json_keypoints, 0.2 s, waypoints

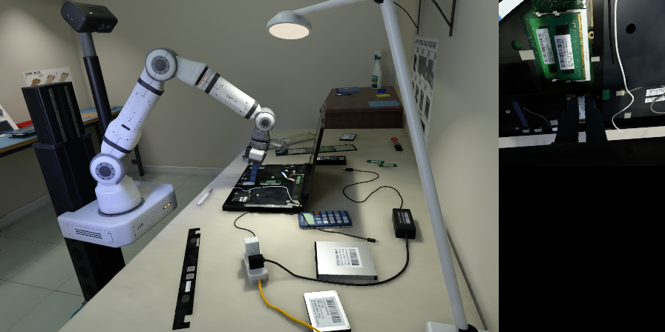R 502 221 39, -25 -4 -97, 18 -98 0, 7. Base. Camera 962 -798 505, -39 85 -35, 92 39 -9
{"arm": {"points": [533.0, 226.7, 155.2, 500.1, 234.8, 39.3, 504.9, 208.1, 39.2]}, "base": [0.0, 0.0, 0.000]}

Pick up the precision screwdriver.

{"arm": {"points": [528.6, 226.6, 151.1, 495.4, 235.4, 35.2, 500.6, 207.3, 35.1]}, "base": [0.1, 0.0, 0.000]}
